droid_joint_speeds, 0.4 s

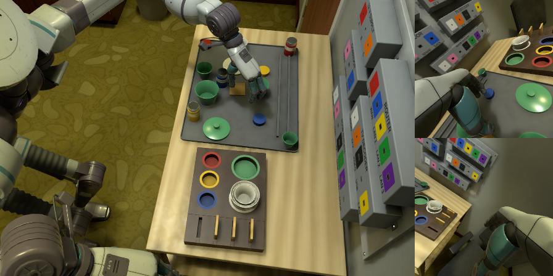R joints 44 103 18 127 -87 74 -138, 576 -395 321, 0 0 -100, 100 0 0, 119, tips 21 -14 152, 30 130 154, 6 130 155. L joints 118 68 -79 110 84 -58 8, 746 298 103, 0 -1 -100, -83 56 0, 72, tips 21 -12 153, 34 -105 155, 9 -104 155. Torso joints 282. Base. Camera 727 -524 1060, -7 54 -84, 99 12 -1

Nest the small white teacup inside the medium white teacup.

[0.00, 0.00, 0.00, 0.00, 0.00, 0.00, 0.00, 0.00, 0.000, 0.000, 0.000, 0.000, 0.000, 0.000, 0.000, 0.000, 0.000, -0.12, 0.29, 0.12, -0.20, 0.30, 0.01, -0.51, 0.39, 0.000, 0.000, 0.000, 0.000, 0.000, 0.000, 0.000, 0.000, 0.000, -0.001, 0.000, 0.000, 0.000]
